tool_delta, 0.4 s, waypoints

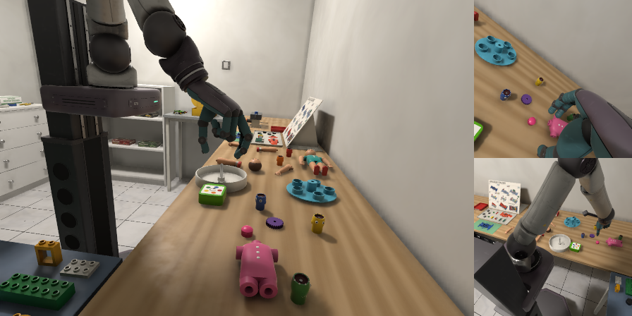R -24 131 487, -1 100 0, 98 1 -18, 54, tips 15 13 125, 24 81 126, 6 82 125, -10 41 66, -21 39 59. Base. Camera 1116, 2 29 96, 100 -6 0

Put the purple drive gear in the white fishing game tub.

R544619591499500500504t500497500i500502500m500501500r500500501l500500501 B500500500
